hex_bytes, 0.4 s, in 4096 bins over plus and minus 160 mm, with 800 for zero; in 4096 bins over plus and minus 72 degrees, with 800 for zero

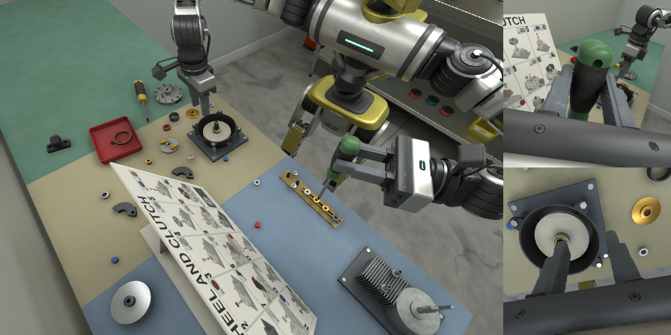R -123 484 528, 0 100 -1, -65 0 76, 40. L 165 313 235, -94 6 33, 33 0 94, 31. Base. Camera 594, 4 83 56, 100 -5 0

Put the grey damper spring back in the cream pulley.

99CC0A8CC800800800A2C800800800800800800FFF800800800
